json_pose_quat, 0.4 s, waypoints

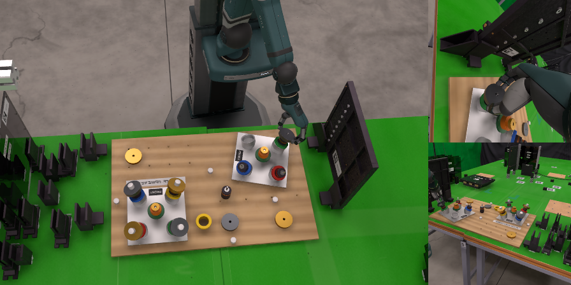R 471 88 102, 10 -26 -96, 83 56 -6, 49, tips 15 15 124, 22 79 125, 4 79 125. Base. Camera 1157 -405 1448, -46 15 -88, 22 97 6
{"arm": {"position": [0.471, 0.088, 0.102], "rotation": [0.107, 0.461, 0.876, -0.093], "gripper": 0.049, "thumb": [0.015, 0.015, 0.124], "index": [0.022, 0.079, 0.125], "middle": [0.004, 0.079, 0.125]}, "base": [0.000, 0.000, 0.000]}

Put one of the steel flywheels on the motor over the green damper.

{"arm": {"position": [0.472, 0.086, 0.098], "rotation": [0.111, 0.465, 0.874, -0.091], "gripper": 0.034, "thumb": [0.016, 0.034, 0.121], "index": [0.020, 0.066, 0.123], "middle": [0.004, 0.072, 0.124]}}
